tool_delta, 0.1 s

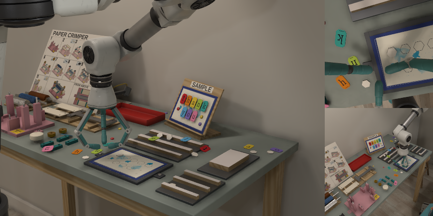R -164 496 1175, 0 100 5, 12 5 -99, 26, tips 0 -19 167, 16 10 168, -17 10 168. Base. Camera 510, 0 29 96, 100 0 0

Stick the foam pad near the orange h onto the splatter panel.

R486498500500503565499t500500500i500500500m500500500
